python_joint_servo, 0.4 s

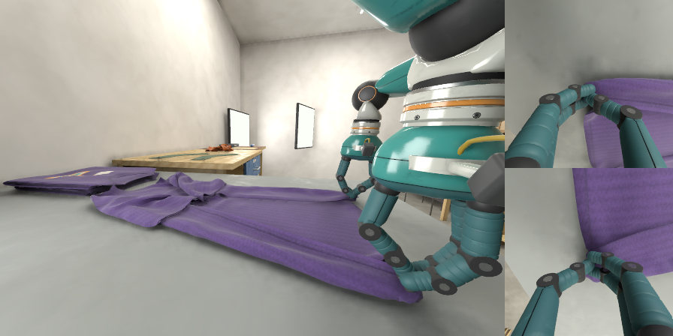R joints 89 110 -79 108 102 -67 -23, 423 -473 29, 3 3 -100, 75 66 4, 0, tips 0 -1 141, 12 6 144, -12 4 144. L joints 146 -9 -94 80 -66 65 145, 237 -259 31, 4 1 -100, 83 56 4, 0, tips 0 1 140, 12 1 142, -12 -8 145. Torso joints 387. Base. Head -28 10. Camera 178 -44 168, 87 -46 -17, -47 -88 0
right.servo_j([1.547, 1.913, -1.386, 1.889, 1.787, -1.166, -0.397])
right.gripper.move(0.000)
right.move_thumb(0.000, -0.001, 0.141)
right.move_index(0.012, 0.006, 0.144)
right.move_middle(-0.012, 0.004, 0.144)
left.servo_j([2.556, -0.149, -1.646, 1.390, -1.151, 1.134, 2.536])
left.gripper.move(0.000)
left.move_thumb(0.000, 0.001, 0.140)
left.move_index(0.012, 0.001, 0.142)
left.move_middle(-0.012, -0.008, 0.145)
torso.move(0.387)
base.move(0.000, 0.000, 0.000)
head.move(-0.489, 0.176)

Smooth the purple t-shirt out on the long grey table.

right.servo_j([1.564, 1.922, -1.361, 1.919, 1.780, -1.221, -0.363])
right.move_thumb(0.000, 0.020, 0.126)
right.move_index(0.012, -0.014, 0.133)
right.move_middle(-0.012, -0.015, 0.133)
left.servo_j([2.559, -0.139, -1.624, 1.347, -1.131, 1.158, 2.513])
left.move_thumb(0.000, -0.019, 0.126)
left.move_index(0.012, 0.014, 0.134)
left.move_middle(-0.012, 0.015, 0.133)
head.move(-0.487, 0.176)
